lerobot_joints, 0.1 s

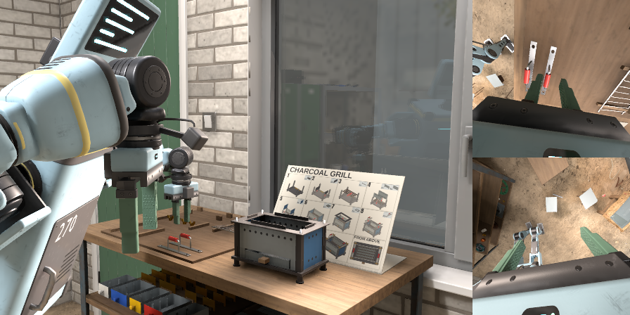R joints 148 75 -94 128 -64 108 -124, 333 -342 304, 1 0 -100, 0 -100 0, 110. L joints 129 114 -107 121 83 -92 -34, 259 555 100, 0 0 -100, 66 75 0, 34. Torso joints 445. Base. Camera 488 -996 482, -3 99 -11, 100 3 0
{"right_j1.pos": 148.1, "right_j2.pos": 74.9, "right_j3.pos": -94.5, "right_j4.pos": 127.5, "right_j5.pos": -63.9, "right_j6.pos": 107.6, "right_j7.pos": -123.7, "right_grip.pos": 100, "left_j1.pos": 129.5, "left_j2.pos": 114.4, "left_j3.pos": -107.4, "left_j4.pos": 120.8, "left_j5.pos": 83.4, "left_j6.pos": -92.4, "left_j7.pos": -33.8, "left_grip.pos": 31, "t1.pos": 444.9, "forward.pos": 0.0, "left.pos": 0.0, "turn_left.pos": 0.0}

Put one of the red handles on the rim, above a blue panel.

{"right_j1.pos": 148.4, "right_j2.pos": 74.9, "right_j3.pos": -94.2, "right_j4.pos": 128.2, "right_j5.pos": -63.3, "right_j6.pos": 107.7, "right_j7.pos": -122.9, "right_grip.pos": 100, "left_j1.pos": 129.5, "left_j2.pos": 115.0, "left_j3.pos": -107.2, "left_j4.pos": 120.8, "left_j5.pos": 83.4, "left_j6.pos": -92.3, "left_j7.pos": -34.4, "left_grip.pos": 31, "t1.pos": 444.9, "forward.pos": 15.5, "left.pos": -11.5, "turn_left.pos": 0.2}
